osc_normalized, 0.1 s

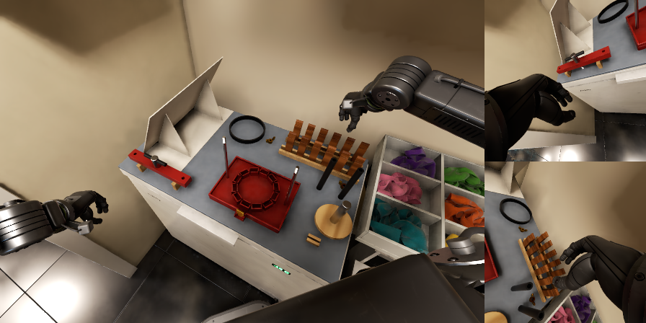R 468 -418 319, -4 -7 -100, 96 -28 -2, 32, tips 13 17 105, 20 60 105, 5 62 105, -8 33 56, -18 32 51. L 453 259 193, 0 0 -100, -98 18 0, 14, tips 12 -26 104, 20 -53 105, 6 -53 106, -9 -33 56, -18 -33 50. Base. Head -17 52. Camera 125 -22 721, 58 -17 -79, -29 -96 0

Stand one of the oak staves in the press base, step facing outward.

[0.069, -0.019, -0.131, -0.028, 0.025, -0.097, 0.30, 0.000, 0.021, 0.000, 0.000, 0.000, 0.000, 0.000, 0.000, 0.000, 0.000, 0.000, 0.000, 0.000, 0.000, 0.000, 0.000, 0.000, 0.000, 0.000, 0.000, 0.000, 0.63, 0.000, 0.000, 0.000, 0.000, 0.000, 0.000, 0.000, 0.000, 0.000, 0.000, 0.000, 0.000, 0.000, 0.000, 0.000, 0.000, 0.000, 0.000, 0.000, 0.000]
